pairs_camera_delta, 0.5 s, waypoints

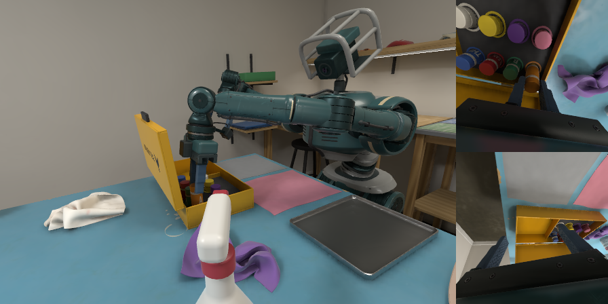R -47 -95 924, -27 95 -11, 76 14 -63, 100. L -79 84 592, -10 97 20, 47 23 -85, 27. Base. Camera 338, -6 -96 -29

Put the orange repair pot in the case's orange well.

R: position x=+0 y=+0 z=+0 | L: position x=+0 y=+9 z=+2 grip=-6
